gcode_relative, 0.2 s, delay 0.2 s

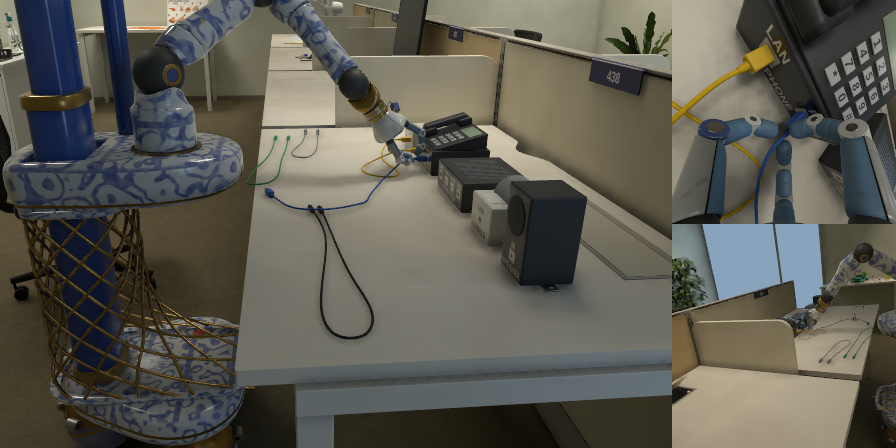R 665 85 784, 64 3 -77, 40 -86 30, 16, tips 0 -16 133, 14 8 132, -14 8 133. Base. Camera 329 -1369 1195, 8 92 -37, 100 -9 0

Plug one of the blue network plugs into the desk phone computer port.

G91 G1 X-13.9 Y0.5 Z18.1 A0.2 B-0.7 C0.5 S15.7
